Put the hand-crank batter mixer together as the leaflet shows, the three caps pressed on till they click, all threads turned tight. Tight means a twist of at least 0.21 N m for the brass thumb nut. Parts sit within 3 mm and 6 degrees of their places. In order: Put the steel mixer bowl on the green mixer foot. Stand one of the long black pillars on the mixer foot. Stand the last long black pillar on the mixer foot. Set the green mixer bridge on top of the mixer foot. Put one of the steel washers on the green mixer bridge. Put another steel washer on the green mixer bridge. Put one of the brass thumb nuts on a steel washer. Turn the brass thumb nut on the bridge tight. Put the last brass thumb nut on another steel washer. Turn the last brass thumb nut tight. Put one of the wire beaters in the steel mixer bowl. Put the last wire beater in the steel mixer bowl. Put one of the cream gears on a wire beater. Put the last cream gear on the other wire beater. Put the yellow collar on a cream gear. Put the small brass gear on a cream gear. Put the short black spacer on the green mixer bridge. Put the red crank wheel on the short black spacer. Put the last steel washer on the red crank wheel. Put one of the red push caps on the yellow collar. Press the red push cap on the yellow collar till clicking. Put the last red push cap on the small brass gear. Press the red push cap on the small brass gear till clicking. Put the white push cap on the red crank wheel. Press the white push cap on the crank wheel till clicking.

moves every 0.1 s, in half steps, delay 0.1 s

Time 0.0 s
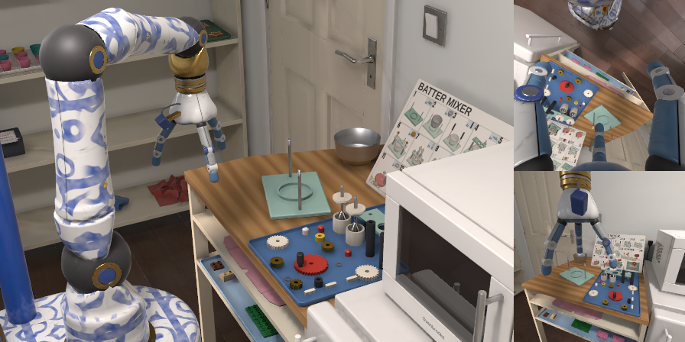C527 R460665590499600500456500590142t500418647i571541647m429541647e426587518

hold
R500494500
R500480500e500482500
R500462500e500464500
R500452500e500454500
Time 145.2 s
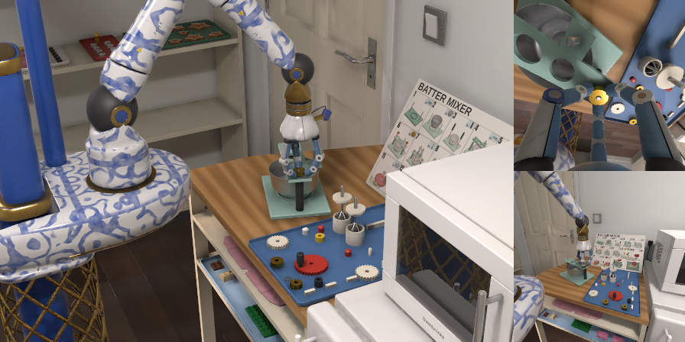C527 R515707657501600500518500402022t500482646i514510645m480509646e456588661

R492498497500514500500i476492486
R492498497500524500500
R492498497500532500500
R492498497500536502500
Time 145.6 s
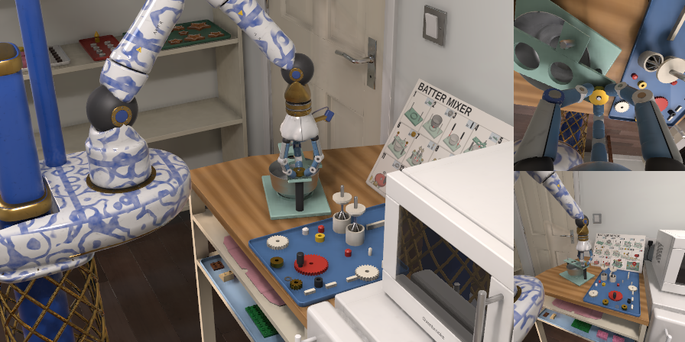C527 R515707657501600500505500400022t500482646i515509645m481509646e456588662

R492498497500536502500
R494498497500536500500
R494498499500536500500
R494498499500538500500
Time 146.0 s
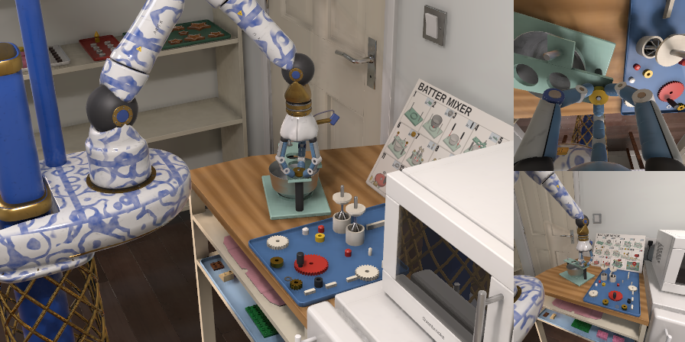C527 R515707657500600500479500402022t500482646i515509645m481509646e456589664

R494498499500536500500
R494498499500530500500i476495487
R494498499500522500500
hold
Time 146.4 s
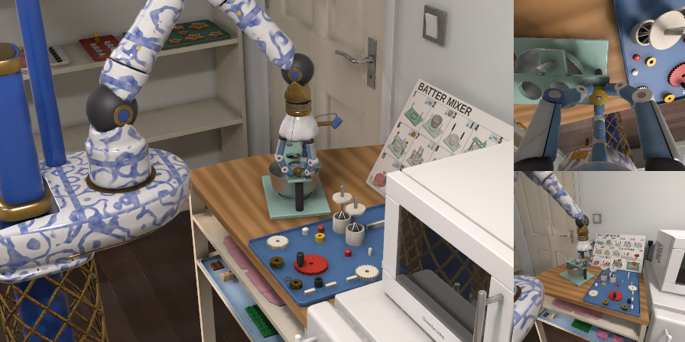C527 R515707657500600500457500410022t500482646i515508645m482510646e455589666

hold
hold
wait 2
R494498499500506502500
R494498499500514502500
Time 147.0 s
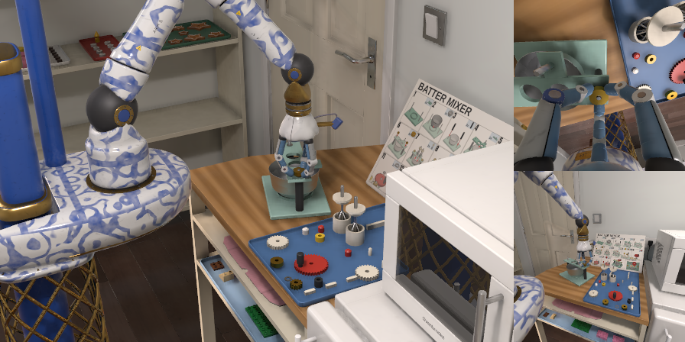C527 R515707657500600500454500411022t500482646i515508645m482510646e455589667

R494498499500524500500i476496487m526480481
R494498499500530500500
R494498499500532500500
R494498499500530500500i475498487m525479481
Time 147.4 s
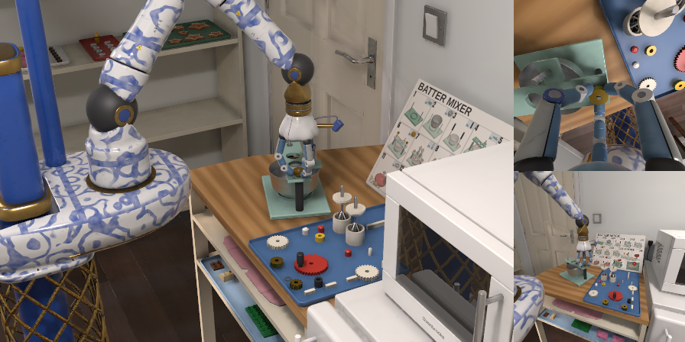C527 R515707657500600500439500421022t500482646i516508645m482511646e455590668

R494498499500526500500
R496498500500520500500
hold
Rt500519490i474499487m523478482
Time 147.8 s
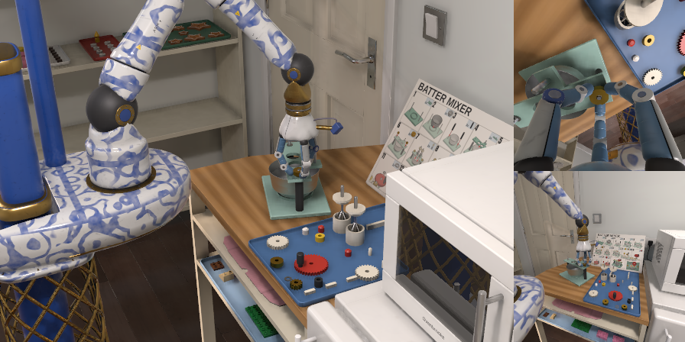C527 R515707657500600500427500432022t500482646i517508645m483511646e455590670

hold
hold
hold
R496498500500508500500i474500487m523477481
R496498500500516500500
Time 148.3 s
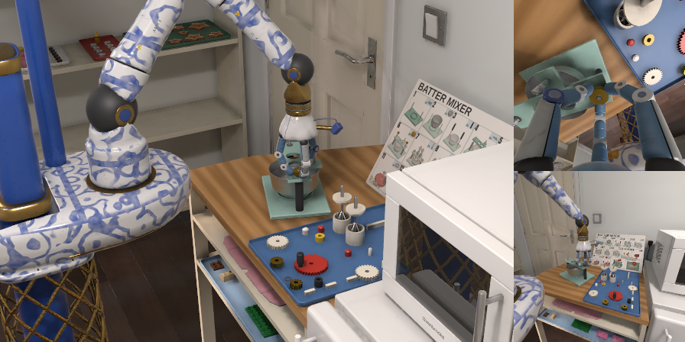C527 R515707657500600500427500432022t500482646i516508645m483511646e455591670

R496498502500524500500
R496498502500530500500
R496498500500532500500i474501488m522476482
R496498500502532500500
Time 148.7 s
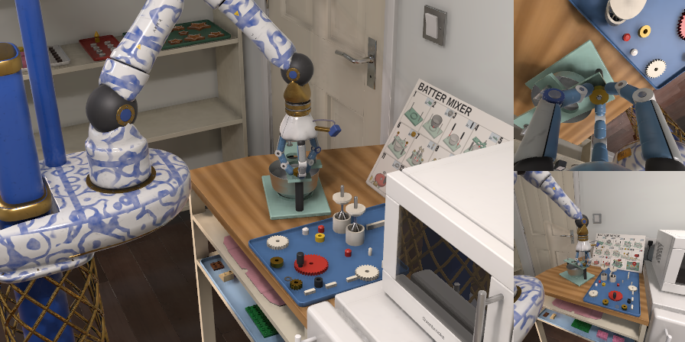C527 R515707657500600500416500446022t500482646i517508645m483512646e454591672

R498498500500526500500i478496489m523475480
R500498500500520500500t500521489i483489490
R502496498500512500500i498486497m518475481
Rt499522488i500485498m517475482
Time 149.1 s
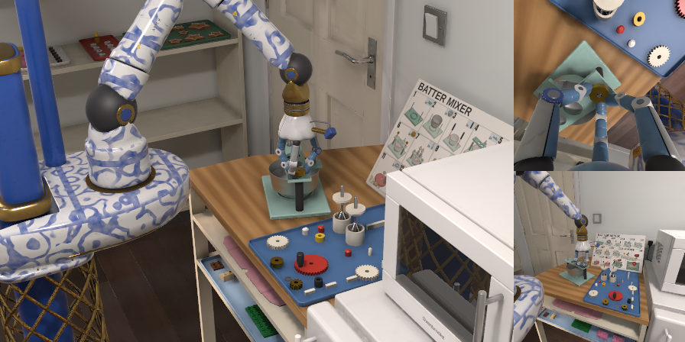C527 R514707657500600500408500461020t500480646i501518641m488511645e454592673

Rt499522488i501484498
R504498496
Rt499523488i501483497
Rt499523488i502482497m516476483
Rt499523487i503481497
Rt499524487i504480497
hold
R506498497500504500500t499524487i505479498m515477484
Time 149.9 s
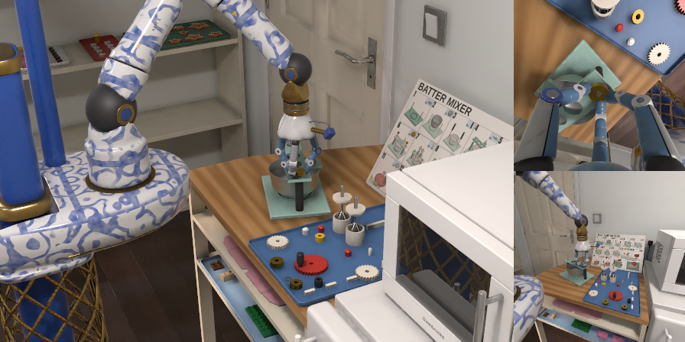C527 R513707657500600500408500462019t500479646i504516642m488510645e454592673

R506498497500510500500t499524487i506478497
R507498495500516500500t499524487i506477497m514478485
R507498495498520500500t499525487i505477496
R507498495498518498500t499525487i503477496m513479486
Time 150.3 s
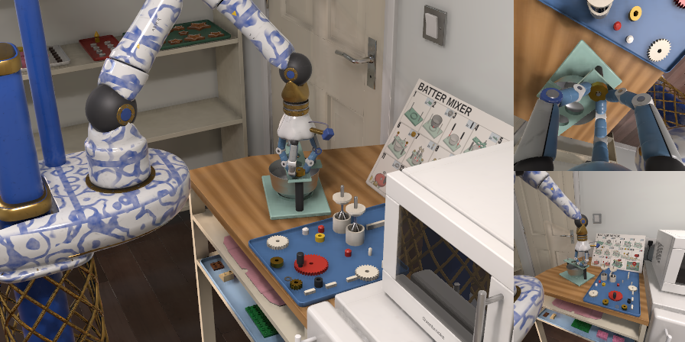C527 R513707658500600500405500468019t500478647i508515643m489509644e454592674

R509498495500514498500t499525486
R509498493500508500500t499525487i500476494m513481487
Rt498525487i497474492m515490490
Rt498524487
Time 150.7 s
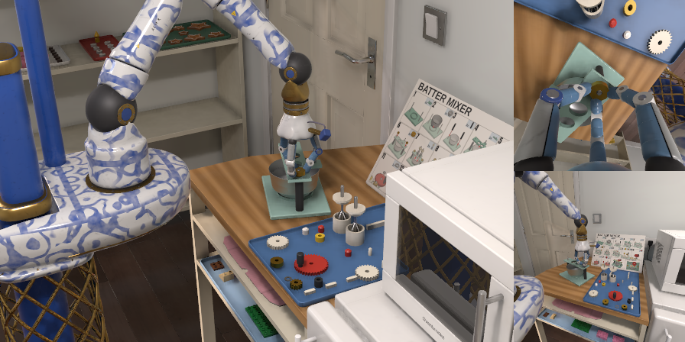C527 R513707658499600500402500478019t500479646i512514645m487502643e454592675

Rt498524487i496474491m515491490
Rt498524487i496473491
Rt498524487m515491491
Rt498524487i495473490m515492491
Rt498524487
Rt499519491i494480493m511494494
Rt500507497i497495498m504498498
Rt500499500i501500500m499500500
R505500490t500499500i502500500
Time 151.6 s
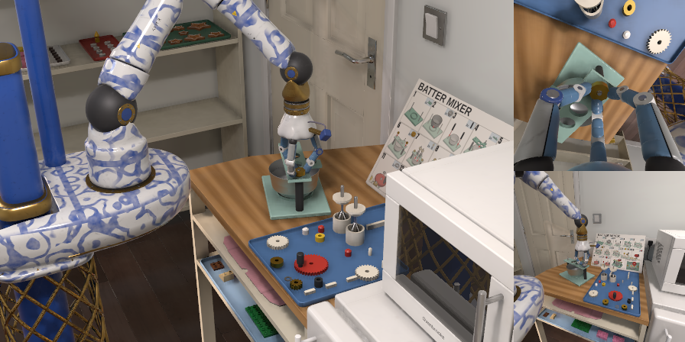C527 R513707658499600500402499478021t500479646i511516645m486504644e454593675

Rt500498500i503499500m500500499
Rt500498500i503499500m501500499
Rt500496499i504501500m500500498
Ri504501501m501500499
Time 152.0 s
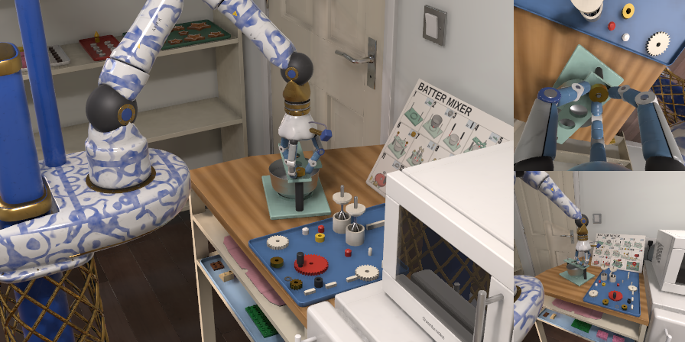C527 R514707657500600500402500478027t500476647i514516645m481505645e454592675

Rt500499500i503501500
Rt500501500i501500500m502500499
R500500498500498500500m503500499
R502500498500482500500t500501500
R502500496500462500500m503499499
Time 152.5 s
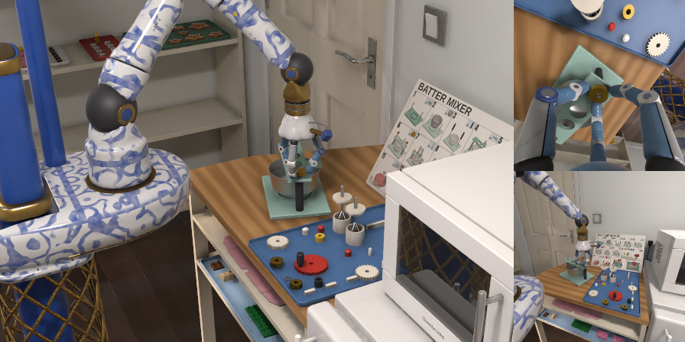C527 R514707657500600500403500478031t500474646i517517645m480506644e454593675

R505500494500438500500m504499499
R505500492500420500500
R505500492500410502500m506501499
R505500492500408502500m507502498
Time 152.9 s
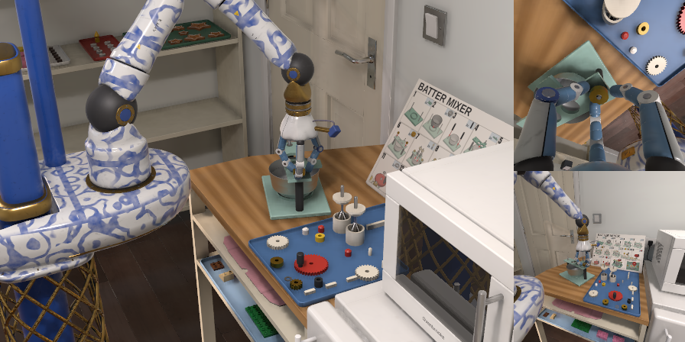C527 R515707657500600500419500441032t500475646i517517645m478503644e455591671

R503500492500408502500m508502498
R501500492500410500500m510504498
R502500496500426500500m511503498
R502500498500446500500m511503498
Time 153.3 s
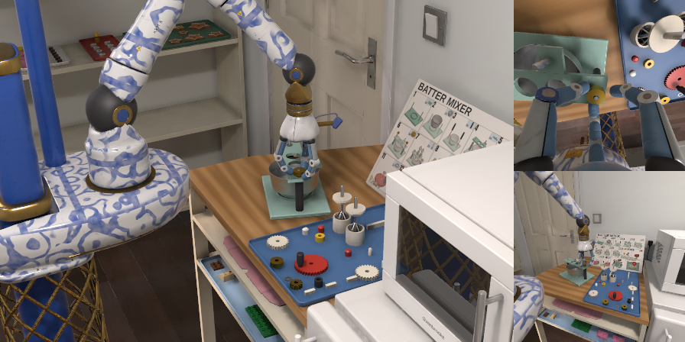C527 R515707656500600500471500404032t500474646i517517645m477502644e456589665

R502500498500470500500m512504497
Rm511502497
Rm510501497
Rm509499497
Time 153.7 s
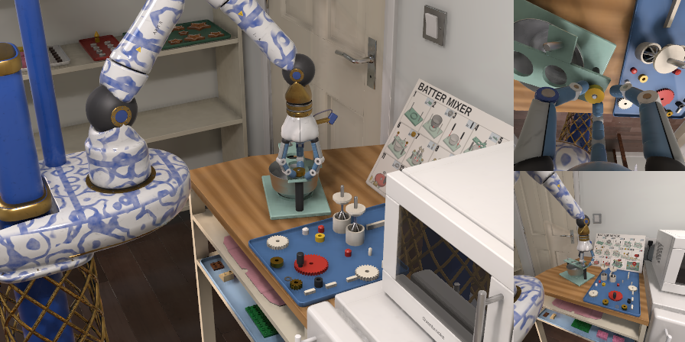C527 R515707655500600500495500400030t500473646i517517645m482508644e456589663

hold
Rt500502500
Rm507497497
Rm507496497
Rt500502499
R501498506m507495497
R499500512m506494496
R499500512t500502499
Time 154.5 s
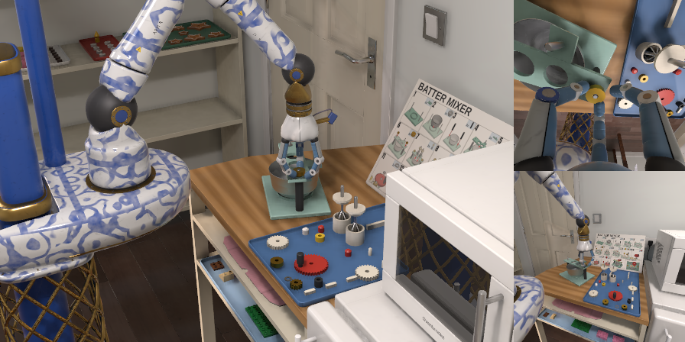C527 R515707656500600500495500400030t500475646i517517645m484510644e456589663

Rt500502500i503494501m500500501
Rt500503501i501493501m496501502
Rt500503501m496501502
Rt500504501i497497501
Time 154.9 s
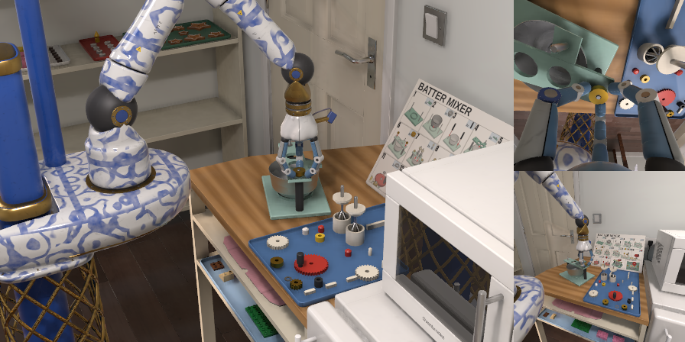C527 R515707657500600500495500400029t500477646i519512646m481513646e456588663

Rt500505500i496498500m499499500
Rt500505500i496498500m499499500
Rt500502499i498499499m501499500
Rt500509496i489493494m511493495
Rt500516491i479488487m521488488
Rt500521488i474485482m526485484
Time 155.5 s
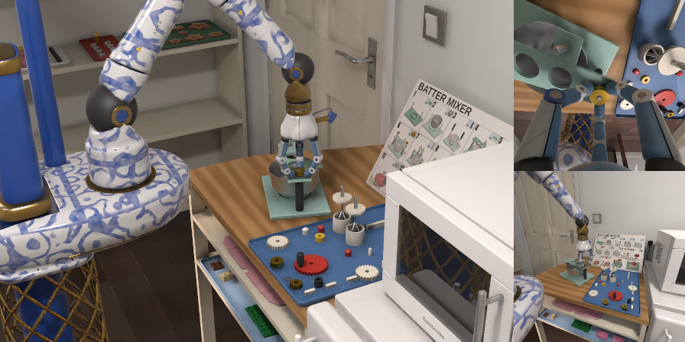C527 R515707657500600500495500400024t500481647i517510647m480512646e456588664

Rt500515492i481490489m519489490
Rt500514493i482491490m517489491
hold
Rt500515493i480491489m519489490
Rt500514494i482491490m518489491
Rt500515493i480491489m519489490
Rt500514493i482492490m518489491
Rt500515492i480491489m519489490
Rt500514493i482492490m518489491
Rt500516492i479490488m520488489
R500498500500504500500t500518491i477489486m523486487
R500498500500512500500t500520489i474488483m525485484
R500498500500520500500t500517491i477490486m522487487
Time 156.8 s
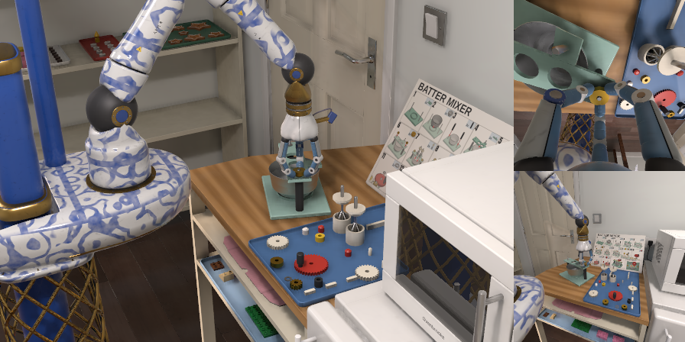C527 R515707657500600500495500400022t500483646i516508646m482512646e456589664

R500498498500526500500t500514493i480492489m519488490
R500498498500524500500t500516492i477491487m520485488
R500498500500518500500t500519490i474491485m522483486
Rt500520489i472491483m523482484
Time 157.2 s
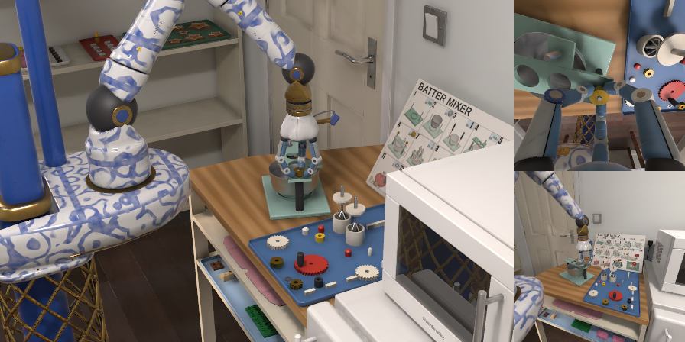C527 R515707657500600500479500402022t500483646i517507646m483513646e456589665

hold
Ri472492484m522480485
hold
Rt500519490i471493484
Rm521479484
hold
Ri470494483
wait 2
R500496498i470495483m521478484
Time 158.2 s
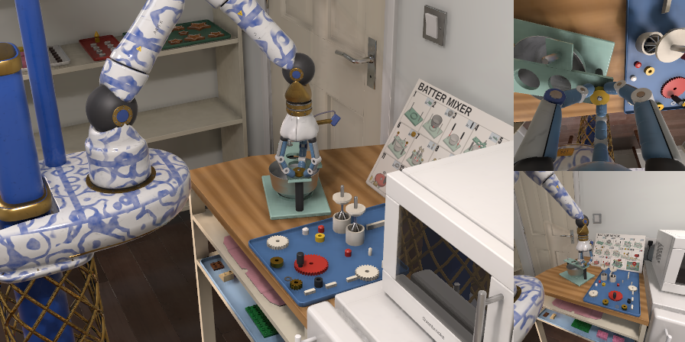C527 R515707657500600500476500403022t500483646i516507646m483513646e456589665

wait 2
R500496500500508500500
R500496500500514500500i470496483m520477484
R500496500500516498500
R500496500500516498500
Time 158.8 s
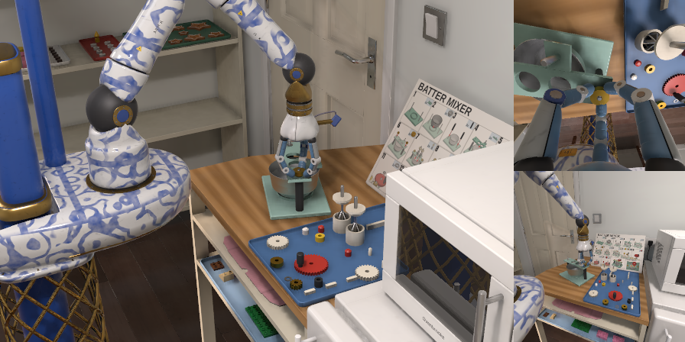C527 R515707657500600500471500404022t500483646i516507646m483514646e456589666

R500496500500512500500
Ri469497483m520476484
hold
hold
Ri469497483m519475483
